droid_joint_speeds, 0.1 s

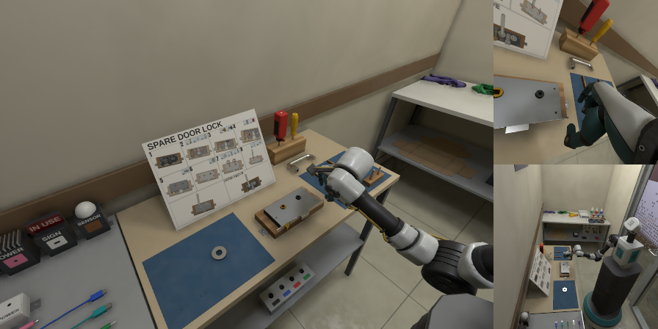R joints 15 15 107 -12 -95 45, 467 -375 875, -1 1 -100, 67 -75 -1, 31, tips 16 15 109, 16 78 109, 6 44 75, -10 40 66, -21 39 60. Torso joints 338. Base. Camera 288 238 1452, 51 -60 -61, -77 -63 -3

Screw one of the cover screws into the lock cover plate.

[-0.30, 0.55, -0.07, 0.10, -0.21, 1.15, 0.81, 0.006, 0.029, -0.004, 0.006, -0.033, -0.009, 0.000, 0.000, 0.000, 0.000, 0.000, 0.000, 0.000, 0.000, 0.000, 0.000, 0.000, 0.000, 0.00]
